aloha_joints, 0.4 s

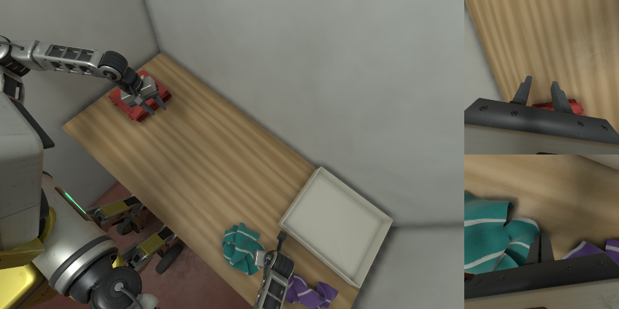R joints 55 91 -78 99 -93 68 -20, 329 -501 793, 0 0 -100, 48 -88 0, 2. L joints 104 50 -98 107 -79 69 -67, 462 144 970, 17 -31 -94, -81 50 -31, 39. Torso joints 363. Base. Camera 280 -298 1653, 31 17 -94, 64 -77 8
[1.814, 0.871, -1.714, 1.872, -1.383, 1.209, -1.163, 0.35, 0.964, 1.590, -1.356, 1.724, -1.622, 1.185, -0.357, 0.02, 0.363, 0.000, 0.000, 0.000]

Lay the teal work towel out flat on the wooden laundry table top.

[1.815, 0.871, -1.714, 1.872, -1.383, 1.209, -1.163, 0.35, 0.987, 1.607, -1.322, 1.732, -1.585, 1.252, -0.376, 0.00, 0.363, 0.000, 0.000, 0.000]
